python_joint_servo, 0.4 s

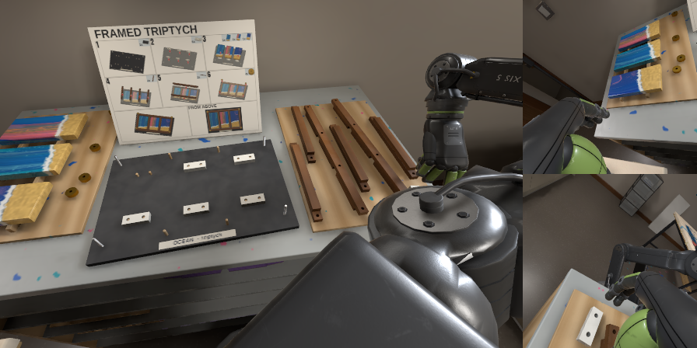R joints 59 120 -81 101 -64 104 21, 85 -556 69, 1 1 -100, -75 66 0, 67, tips 15 6 124, 24 88 125, 6 88 125, -10 40 66, -21 39 60. L joints 92 69 -66 124 75 -89 52, 437 272 216, 1 0 -100, -100 0 -1, 96, tips 15 12 123, 21 -106 124, 4 -106 125, -13 -107 122, -28 -104 102. Torso joints 380. Base. Head -41 50. Camera 78 -52 494, 48 -42 -77, -66 -75 0
right.servo_j([1.028, 2.099, -1.414, 1.769, -1.122, 1.813, 0.363])
right.gripper.move(0.067)
right.move_thumb(0.015, 0.006, 0.124)
right.move_index(0.024, 0.088, 0.125)
right.move_middle(0.006, 0.088, 0.125)
right.move_ring(-0.010, 0.040, 0.066)
right.move_little(-0.021, 0.039, 0.060)
left.servo_j([1.606, 1.204, -1.151, 2.163, 1.304, -1.550, 0.915])
left.gripper.move(0.096)
left.move_thumb(0.015, 0.012, 0.123)
left.move_index(0.021, -0.106, 0.124)
left.move_middle(0.004, -0.106, 0.125)
left.move_ring(-0.013, -0.107, 0.122)
left.move_little(-0.028, -0.104, 0.102)
torso.move(0.380)
base.move(0.000, 0.000, 0.000)
head.move(-0.722, 0.872)

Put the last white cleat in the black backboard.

right.servo_j([1.028, 2.097, -1.412, 1.773, -1.114, 1.811, 0.377])
right.move_thumb(0.016, 0.006, 0.124)
right.move_index(0.024, 0.087, 0.125)
right.move_middle(0.006, 0.087, 0.126)
right.move_little(-0.022, 0.039, 0.059)
head.move(-0.721, 0.872)
